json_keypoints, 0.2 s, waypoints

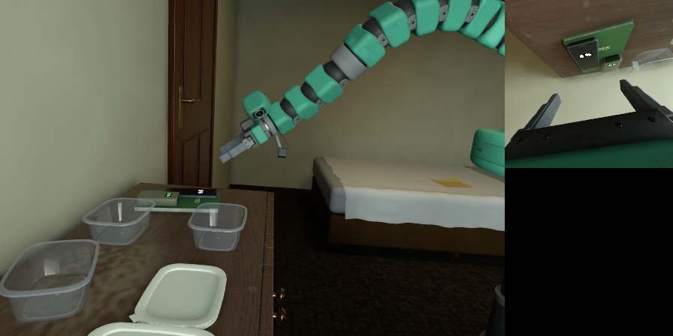R 809 -82 132, 81 11 -58, -14 99 -1, 110. Camera 686 873 310, 5 -97 -22, -100 -6 6
{"arm": {"points": [712.4, -95.4, 202.1, 818.1, -146.8, 132.8, 800.0, -18.1, 131.7]}}

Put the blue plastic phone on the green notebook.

{"done": true}
